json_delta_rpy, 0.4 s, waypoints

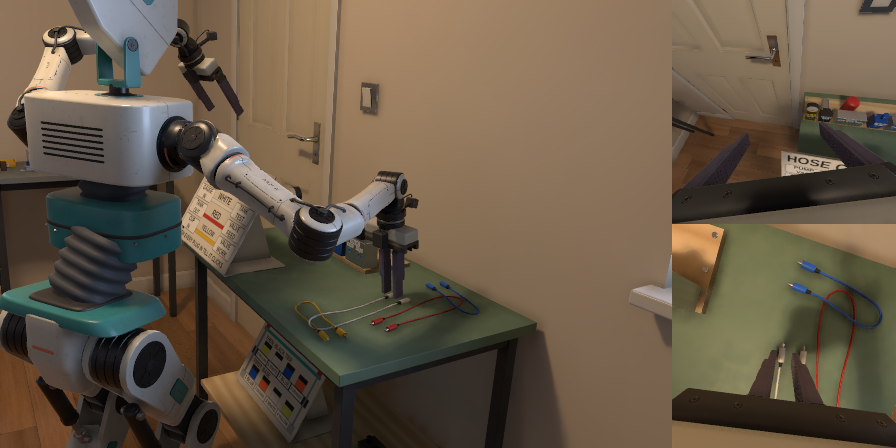R 320 -574 24, 12 -6 -99, -43 -90 0, 27. L 574 75 382, 58 -18 -80, -30 -95 0, 128. Base. Camera -953 -974 551, 88 38 -27, 41 -91 5

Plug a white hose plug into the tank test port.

{"right": {"position": {"x": 0.2, "y": 0.3, "z": -15.6}}, "base": {"forward": -0.3, "left": -0.1, "turn_left": 0.0}}
